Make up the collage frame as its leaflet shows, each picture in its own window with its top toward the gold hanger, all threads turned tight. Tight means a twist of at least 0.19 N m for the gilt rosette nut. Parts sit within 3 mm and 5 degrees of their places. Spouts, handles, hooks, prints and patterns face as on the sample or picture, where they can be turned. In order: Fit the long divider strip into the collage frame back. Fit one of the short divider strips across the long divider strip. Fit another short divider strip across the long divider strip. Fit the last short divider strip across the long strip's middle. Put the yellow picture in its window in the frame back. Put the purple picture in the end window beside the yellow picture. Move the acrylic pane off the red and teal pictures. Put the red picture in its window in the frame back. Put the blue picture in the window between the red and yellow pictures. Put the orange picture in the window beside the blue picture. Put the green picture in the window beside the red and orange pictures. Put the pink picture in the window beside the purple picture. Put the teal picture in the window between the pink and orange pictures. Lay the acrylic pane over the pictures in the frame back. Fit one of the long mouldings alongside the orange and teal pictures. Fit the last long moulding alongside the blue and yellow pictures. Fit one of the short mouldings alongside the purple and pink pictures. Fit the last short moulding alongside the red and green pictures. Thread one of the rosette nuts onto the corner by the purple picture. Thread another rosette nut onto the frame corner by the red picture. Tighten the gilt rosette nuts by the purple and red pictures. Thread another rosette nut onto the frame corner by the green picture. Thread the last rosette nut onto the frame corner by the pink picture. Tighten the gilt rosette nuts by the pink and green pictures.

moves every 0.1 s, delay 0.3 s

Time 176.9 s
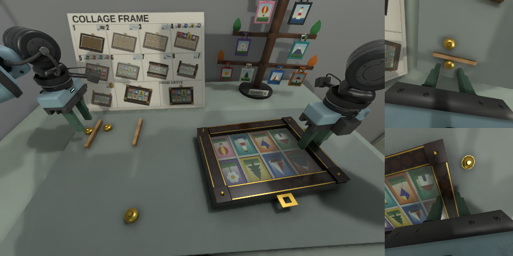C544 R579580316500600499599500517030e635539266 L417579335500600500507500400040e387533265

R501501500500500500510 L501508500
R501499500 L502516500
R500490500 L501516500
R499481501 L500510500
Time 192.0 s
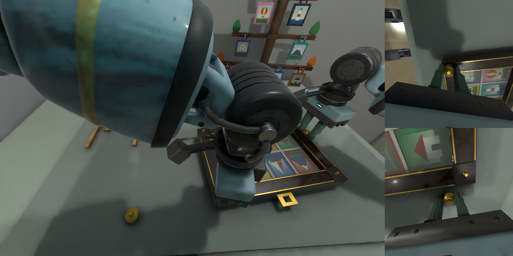C544 R589587334500600499475500597025e632543271 L516577284500600500516500599025e445497275

hold
L500501500
hold
R500500501
R500487501
R500470500501499500500
R499459496500494500500
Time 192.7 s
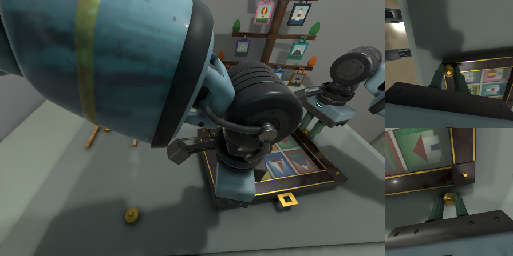C544 R589587335500600499475500597025e631543271 L516577283500600500516500599025e445497275

R498459492500487500500
R497472484500476500500e504489495
R496486476500465500500e509493488
R495496472500458500500e511499485
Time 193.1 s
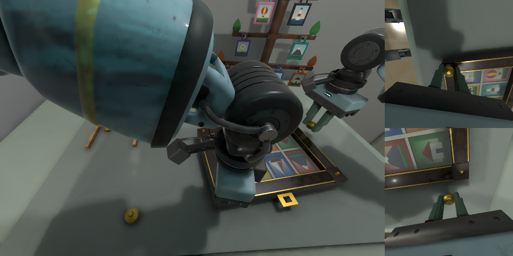C544 R589572333500600500466500594025e631539272 L516577283500600500516500599025e444497275

R494499471499455500500e510501486
R495500471499455499500e511500484
R495499471500455500500
R494499470500455500500
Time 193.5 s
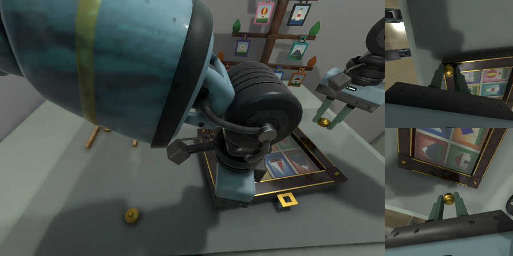C544 R587568321500600500419500559025e635537266 L516577283500600500516500599025e444497275

R494500471499455500500
R494500471499455500500
R495500471500455500500
R495500471500455500500
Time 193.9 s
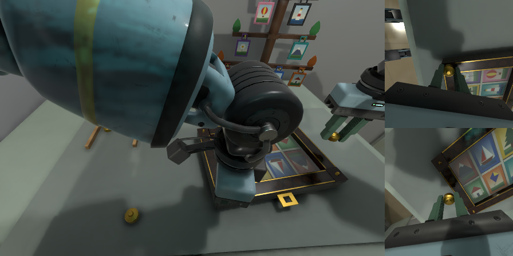C544 R585568310500600501400500503025e639537260 L516577283500600500516500599025e444497275

R495503473499458500500
R496513481499471500500
R498521491500486500500
R500516497
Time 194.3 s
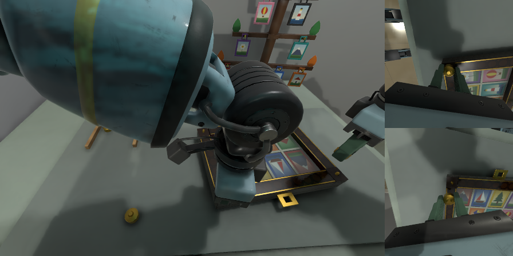C544 R583569297500600500420500440025e643538253 L516577283500600500516500599025e444497275

R500505500
R500501501500500500500
R500500500
hold
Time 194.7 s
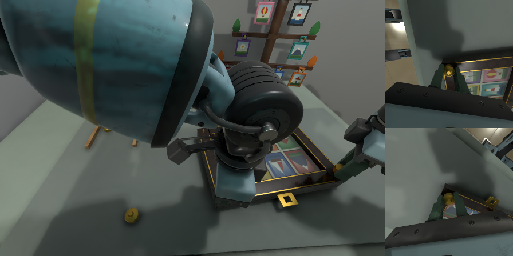C544 R582575293500600500433500425025e644539251 L516577283500600500516500599025e444497275

hold
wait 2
R501501501
R502503502500499500500
R503504501500498500500
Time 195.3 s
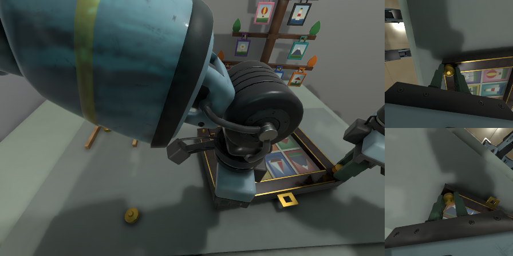C544 R583575293500600500434500425025e644539251 L516577283500600500516500599025e444497275

R502504500
R501505500
R500505500
R500504500
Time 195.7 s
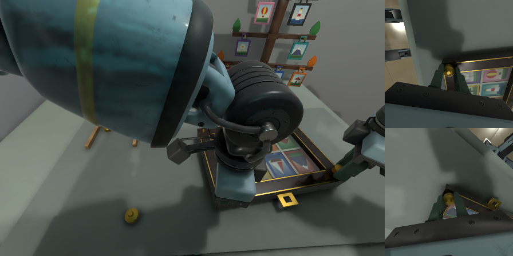C544 R583576294500600500435500424025e644539250 L516577283500600500516500599025e444497275

R500503500
R500500500 L500500500
hold
hold
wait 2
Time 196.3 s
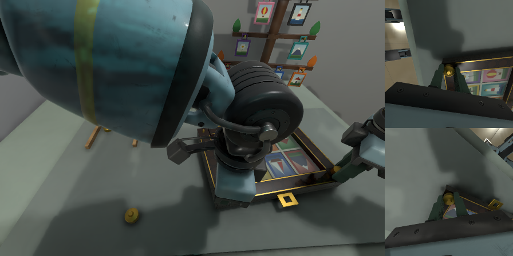C544 R583577294500600500435500424025e644539250 L516577283500600500516500599025e444497275

hold
R500500500500523500500 L500500500500524500500
R500501500500547500500 L500500500500547500500
R500501500500557500500 L500500500499556500500
R501501501500557500500 L500500499499557500500
R501501501500557500500 L500500499499557499500
R501501501500558501500 L500500499499557500500e496514506
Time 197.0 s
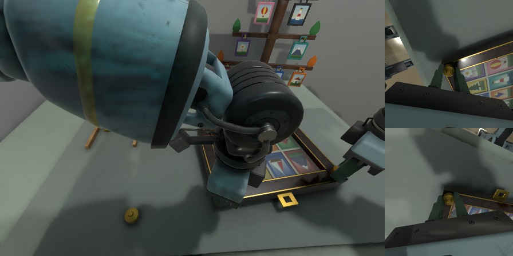C544 R583577294500600500405500469025e644540250 L516577284499600501565500576025e443502277

R502501501500557501500e501497497 L500500499499557500500
R502501501500557500500 L499500498499557500500
R502501501500557500500 L499500498499557500500
R502501501500558500500 L498500499499558500500
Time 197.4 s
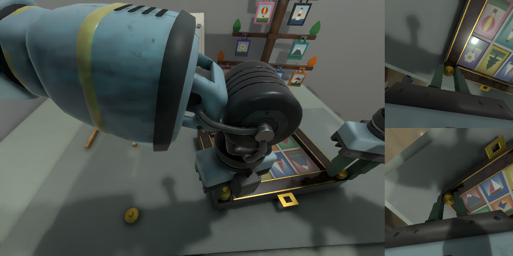C544 R583577294500600499409500543025e644539250 L517577284500600501599500511025e441508280

R503501500500557500500 L498500499499556501500
R503501500500558500500 L498500499499557501500
R503501500500558500500 L498500499499557501500e497511503
R503501499500557500500 L497500499499557501500
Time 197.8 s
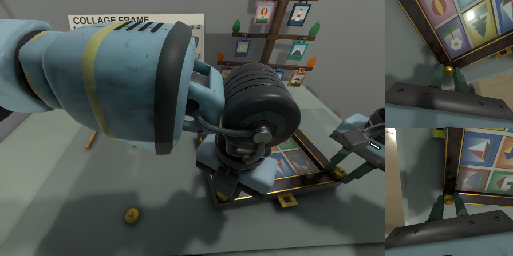C544 R583578294500600499472500596025e644540251 L517577284500600501574500433025e440515283

R503501499500558500500e502496497 L497500500499557501500
R503501498500558500500 L497499500499557501500e498508502
R503501498500557500500 L497499500499557501500
R503501498499557500500 L498500500499557501500
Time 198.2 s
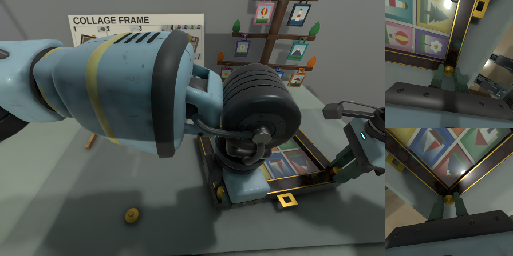C544 R583578294499600500554501584025e644540250 L517578283500600501498501400025e440521284

R502501498499558500500 L498499501499557501500
R502501498499557500500 L498499501499557500500e499506501
R501501498499557501500 L499499501500557500500
R501501498499558501500 L499499501500557500500
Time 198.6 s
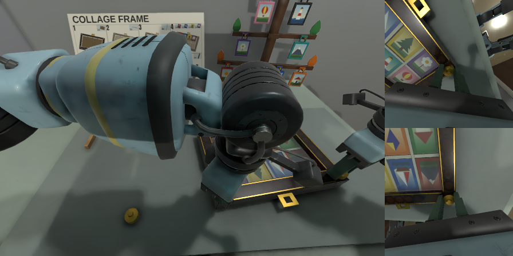C544 R583577294500600501599500514025e644539250 L517577283500600500423500436025e440524285

R501501498499556501500 L499499501500556500500
R501501498500557501500 L500499501500557500500
R500501498500558502500 L500499501500557500500e501505501
R500501499500557502500e501497497 L500499501500557500500
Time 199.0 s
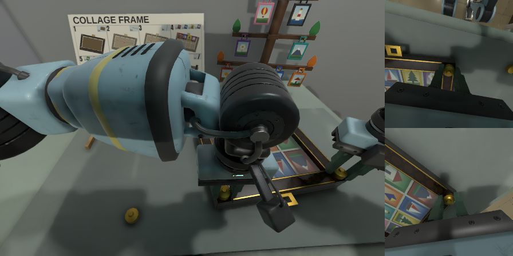C544 R583578294501600500576500435025e644539250 L516577283500600500401500515025e440528285

R500501499500557501500 L501499501500557500500
R500501500500553501510 L501499500500554499510
R500501500500533501500 L501499500499533499500
L500500500500512500500
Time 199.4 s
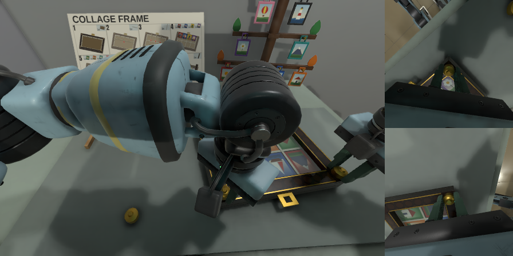C544 R583578294500600500500500400025e644539250 L516578283499600500447499585025e440530285

R500500500501502500500
R500499500501496500500 L500500500500496500500
R500499500500476500500 L500500500500476500500
R500500500500454500500 L500500500500454500500
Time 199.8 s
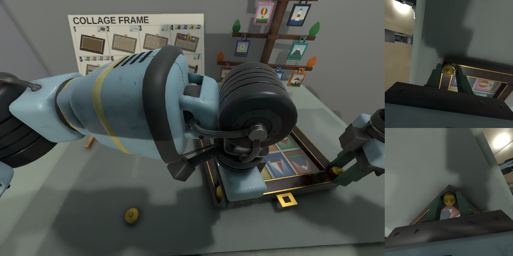C544 R583578294500600499461499408035e644539250 L516577284500600500485500599035e440531286

R500500500500444500500 L500500500500444501500
R500500500500443499500 L500500500500442501500e501490499
R500500500500442499500e500498501 L500501500500442500500
R499499500500442500500 L500500500501443500500
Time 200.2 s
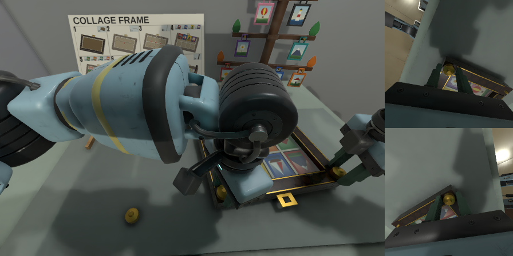C544 R583578294499600500505500400035e644540249 L516577284500600500443500582035e440530286

R500499500500443500500 L500500500500443500500
R500501500500443499500 L500500500500443500500
R500500500500442499500 L500500500500442500500
R500499500500443500500 L500500500500443500500
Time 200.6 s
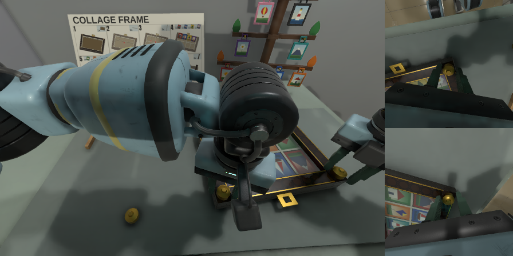C544 R583578294499600500579500439035e644539249 L516577284500600500401499510035e440526285

R500500500500443500500 L500500500500442501500
R500500500500442499500e500498500 L500500500500442501500e500488499
R500500500500442499500 L500500500501443500500
R500499500500442500500 L500500500501442500500
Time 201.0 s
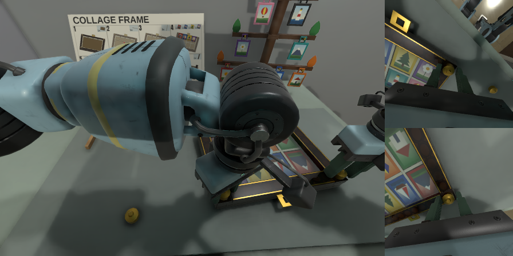C544 R583578294499600500595501530035e644540250 L516577284500600500436499423035e440524285

R500500500500442500500 L500500500500442500500
R500500500500443499500 L500500500500443500500
R500500500500442499500 L500500500501442501500e500485496
R500500500500443500500e501498499 L500500500500443501500
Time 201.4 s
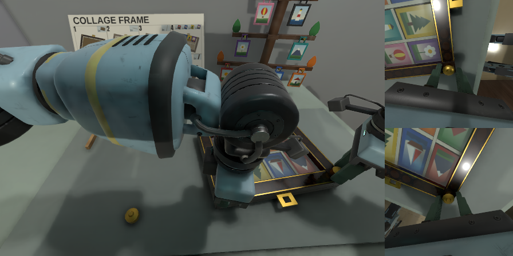C544 R583578294499600500549501587035e644540250 L516577284500600500505500400035e440519284

R501499500500443500500 L500500500500443500500
R500499500500443500500 L500500500501443500500
R499500500500443500500 L500500500501443501500
R500500500501443499500 L500500500500443501500
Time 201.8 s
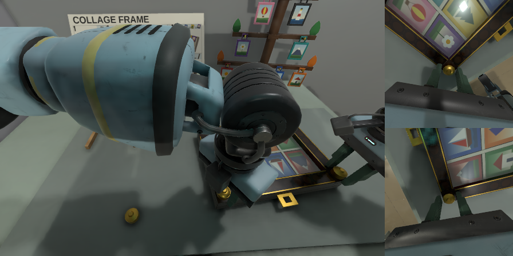C544 R583577294500600500465500594035e644539250 L516577283500600500579500439035e440513282

R501500500501443499500 L500500500500442500500e503485494
R500500500500443500500 L500500500500443500500
R500500500500442500500e500498499 L500500500501442500500
R500500500500442499500 L500500500501442500500
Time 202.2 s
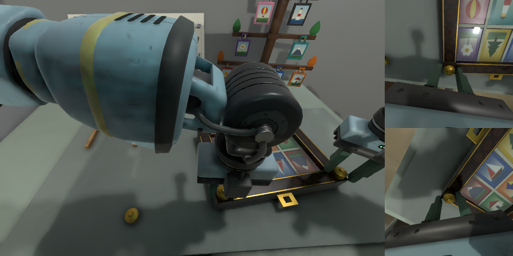C544 R583577294500600500407500536035e644540250 L516577283499600500598501519035e441507280

R500499500500443499500 L500500500500443500500
R500500500500447500486 L500500500500448500486
R500500500500466500500 L500499501500466500500
hold
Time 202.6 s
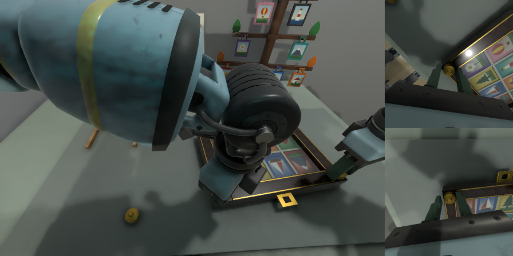C544 R583578294500600500412500452035e644540250 L516578284500600500549500587035e443501277

R500500500500498500500 L499500500500498500500
hold
R500500500500500500493 L500500500500500501493
hold
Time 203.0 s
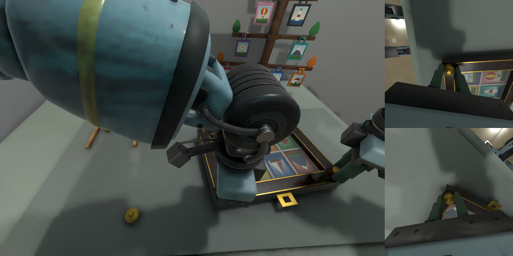C544 R583577294500600500438500421026e644540250 L516578284500600500510500599026e444498275

R501500500500501500504 L500500500500500500504
hold
R500500500500500500500
hold
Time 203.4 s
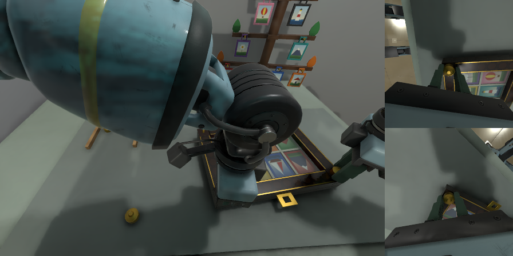C544 R583577294500600500439500421026e644540250 L516578284500600500510500600026e444498275

hold
R501500500500524500500 L500500500500524500500e497504502
R501500500500548500500 L500500500499548500500
R501500500500556500500 L500500500499557500500
R501500501500558500500 L500500499499558500500
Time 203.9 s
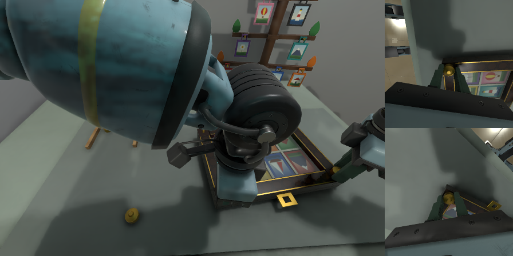C544 R583577294500600500422500438026e644540250 L516577284500600500533500594026e444499276

R501500501500558501500 L499500499499558500500
R501500501500559501500e501497498 L499500499499558500500
R501500501500558500500 L499500499499557500500
R502500501500558500500 L499500499499557500500
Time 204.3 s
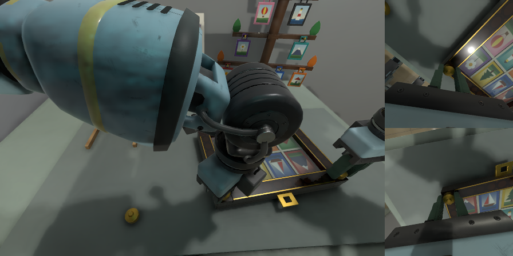C544 R583577294500600500400500507026e644541250 L517577284500600501589500546026e442506279

R502500501500559500500 L499500499499558500500e498512504
R502500500500559500500 L499500499499559500500
R502500500500558500500e501497498 L499500499499558500500
R502500500500558500500 L499500499499558500500
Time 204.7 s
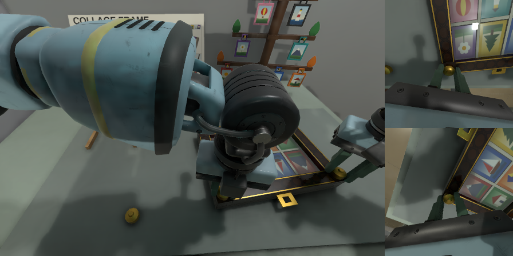C544 R583577294500600499440500580026e644540250 L517578284500600501593500463026e441512282

R503500500500559500500 L499499499499557500500
R503500500500559500500 L499499499499557500500
R503500499500559500500 L499499499499558500500e499508503
R502500499500558499500e501498499 L499499500499558500500
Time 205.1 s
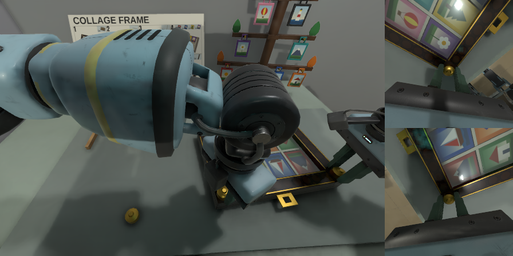C544 R583578294499600500533501595026e644540250 L517578284500600501522501402026e440518283

R502500499499558499500 L499499500499558500500
R502500499499558500500 L499499500499557500500
R502500499499558500500 L499500500499557500500
R502500499499558500500 L499499500500558500500
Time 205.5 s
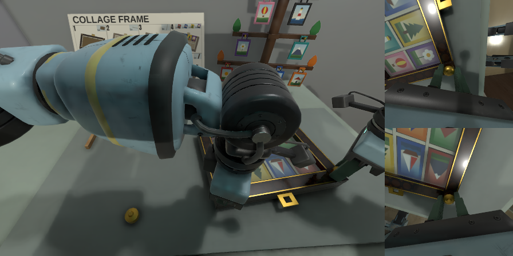C544 R583578294499600500588500547026e644540250 L517578284500600500448500414026e440522284

R501500499500558500500 L499499500500557500500
R501500499500558501500 L499499500500558500500
R501500499500558501500 L499499500500558500500e500505501
R501500499500558501500e501496498 L500499500500558500500
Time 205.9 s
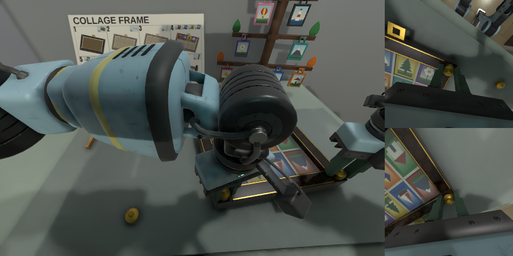C544 R583578294500600500593500464026e644540250 L516578284500600500402500483026e440527285

R501500499500558501500 L500499500500557500500
R501500499500559501500 L500499500500558500500
R500500499500559501500 L500499500499558500500
R500500500500554500510 L500499500499554500510e500502500
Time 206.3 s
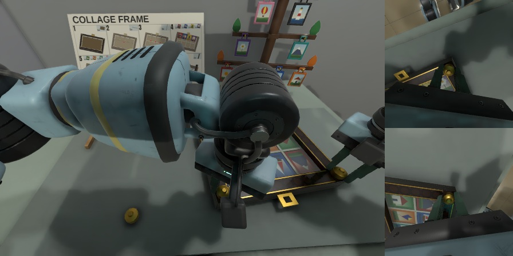C544 R583577294500600500534500406026e644539250 L516577283500600500423500563026e440529285

R500500500500533500508 L500499500500534500508
R500500500500512500500
hold
R500500500500496500500 L500500500499496500500
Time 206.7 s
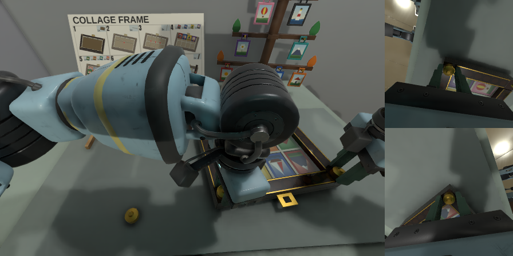C544 R583578294500600500463500407036e644539250 L516578284499600501484499599034e440531286

R500499500500476500500 L500500499500476500500
R500500500500455500500 L500500499500455500500
R500500500500444500500 L500500500500444500500
R500500500500443500500 L500500501500443500500
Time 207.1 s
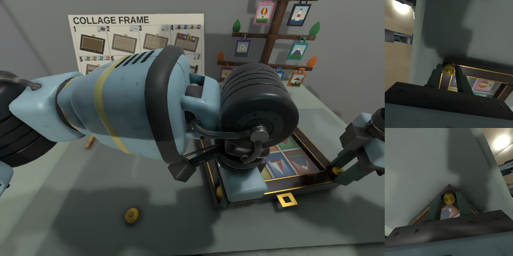C544 R583578294500600499484499401034e644539250 L516578283499600500462500593034e440531286

R500500500500442500500 L500500500500442500500
R500500500500443500500 L500500500500443500500e499491499
R500500500500442499500e501497500 L500500500501442501500
R500500500500443499500 L500500500501443501500
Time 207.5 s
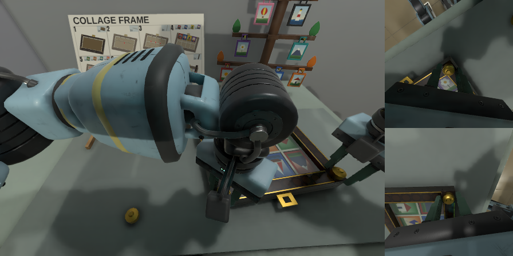C544 R583578294500600500555500417034e644540250 L516578284500600500410500543034e440529285

R500499500500442500500 L500500500500442500500
R500500500500443500500 L499501500500443500500
R500500500500443500500 L500500500500443500500
R500500500500442500500 L500499500501442500500
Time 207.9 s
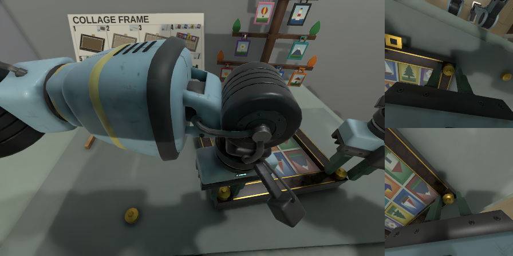C544 R583577294500600500600500499034e644539250 L516577284500600500414500449034e440525285

R500500500500442499500 L500500500501442500500e499490498
R500500500500443499500 L500500500500443500500
R500500500500443500500e501497499 L500500500500443500500
R500500500500442500500 L500500500500442500500
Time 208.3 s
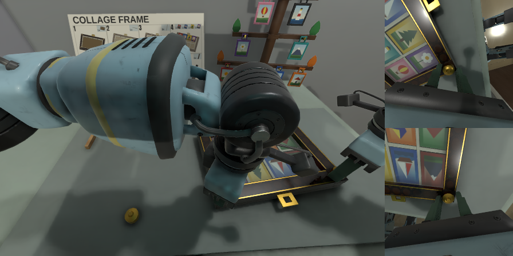C544 R583577294500600500574500567034e644540250 L516577283500600500472500404034e440521284

R500500500501443500500 L500500500500443501500e502485496
R500500500500443500500 L500500500500443501500
R501500500500443499500 L500500500501443500500
R500500500500443499500 L500500500501443500500
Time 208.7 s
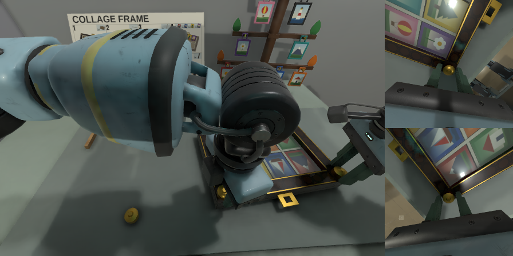C544 R583577294499600500497500600034e644539250 L516577283500600500554500416034e440516283

R500500500500442500500 L500500500500442500500
R500500500500443500500 L500500500500443500500
R500500500500443500500 L500500500500443501500
R500500500500443499500 L500500500500443501500
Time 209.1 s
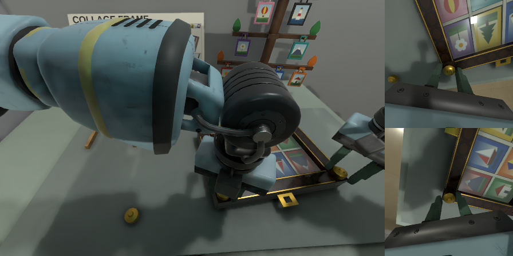C544 R583577294500600499422500563034e644540250 L516577283500600500599500487034e441511281

R500500500501442500500e500498499 L500500500501442500500e504481492
R500500500501443500500 L500500500501443500500
R500500500500442500500 L500500500500442500500
R500501500500447499487 L500500500500447500487
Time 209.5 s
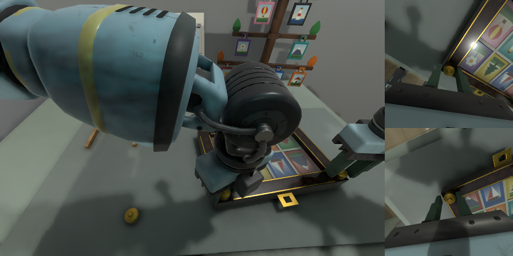C544 R583577294500600500401500483034e644540250 L516577283500600500575500566034e442505279

R500500500500466500500 L500500501500466501500
R500500499500488500500 L500499500500488500500
hold
L500500500500500500493
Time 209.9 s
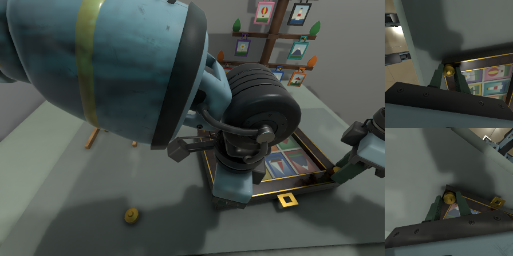C544 R583577294500600500437500422026e644541250 L516577283500600500513500599026e444499276

R501500500500501500493
R501500500500501500504 L500500500500501500504
hold
hold
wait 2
